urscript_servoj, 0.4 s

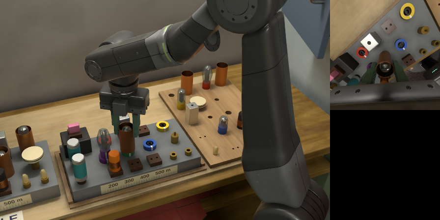R joints -29 26 92 0 62 71, 475 157 928, 0 0 -100, -66 -75 0, 38. Torso joints 375. Base. Camera -268 468 1575, 70 -40 -59, -49 -87 1
servoj([-0.5105, 0.4509, 1.6047, -0.0052, 1.0835, 1.2351])
rq_move(166)
set_torso([0.375])
set_base([0.000, 0.000, 0.0000])

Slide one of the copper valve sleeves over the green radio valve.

servoj([-0.5093, 0.4669, 1.6182, -0.0034, 1.0561, 1.4296])
rq_move(189)
